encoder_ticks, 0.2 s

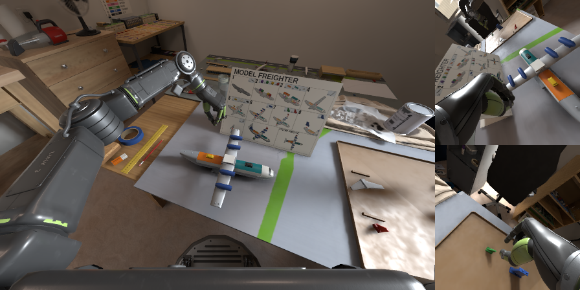R joints 101 75 -114 36 66 -75 77, 325 -828 113, -1 1 -100, -36 -93 -1, 8, tips 15 31 124, 15 63 125, 6 44 74, -10 40 66, -21 39 60. L joints 87 15 -78 55 114 -81 -65, 551 10 152, 1 0 -100, 25 97 0, 0, tips 15 -42 123, 24 -51 125, 6 -50 125, -10 -42 60, -21 -41 54. Torso joints 274. Base. Head 0 49. Camera 100 -3 532, 65 0 -76, 0 -100 0
3195,2902,755,2457,2801,1196,2926,8,15,31,124,15,63,125,6,44,74,-10,40,66,-21,39,60,3038,2214,1161,2676,3349,1126,1306,0,15,-42,123,24,-51,125,6,-50,125,-10,-42,60,-21,-41,54,274,0,0,2048,2047,2608

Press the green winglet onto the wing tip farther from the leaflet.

3144,2895,758,2445,2826,1232,2943,8,15,30,124,15,64,125,6,44,75,-10,40,66,-21,39,60,3038,2214,1161,2676,3349,1126,1306,0,15,-45,123,23,-48,125,6,-49,124,-10,-42,59,-21,-41,54,275,0,0,2048,2047,2608
